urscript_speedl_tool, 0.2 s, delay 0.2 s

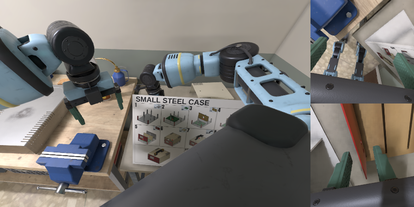R 18 490 454, 20 98 -1, 7 0 100, 36. L -168 299 262, 0 100 0, 86 0 51, 110. Base. Camera 566, 0 70 71, 100 0 0

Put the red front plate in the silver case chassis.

speedl(in_tool([0.000, 0.000, 0.000, 0.01, 0.00, 0.04]), a=5) # right
rq_move(255) # right
speedl(in_tool([0.000, 0.000, 0.000, 0.00, 0.00, 0.00]), a=5) # left
rq_move(0) # left
set_base([0.000, 0.000, 0.00])
